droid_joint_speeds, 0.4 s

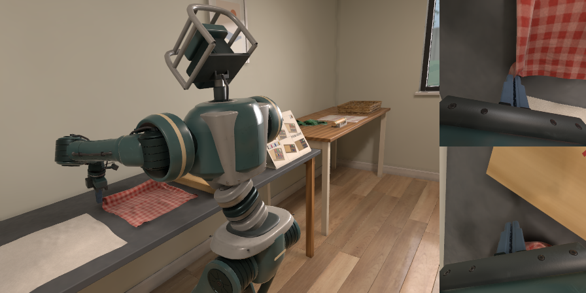R joints 79 29 -92 68 -103 58 91, 637 -150 860, 35 16 -92, -67 -64 -37, 2. L joints 88 25 -109 64 -92 61 124, 625 183 846, 24 0 -97, -96 13 -24, 2. Torso joints 383. Base. Camera -569 630 1336, 68 -69 -25, -73 -68 -8

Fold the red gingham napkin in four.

[-0.06, 0.07, -0.06, 0.19, -0.08, 0.01, 0.15, 0.95, -0.03, 0.11, -0.07, 0.27, -0.14, -0.09, 0.21, 1.00, 0.000, 0.000, 0.000, 0.000]
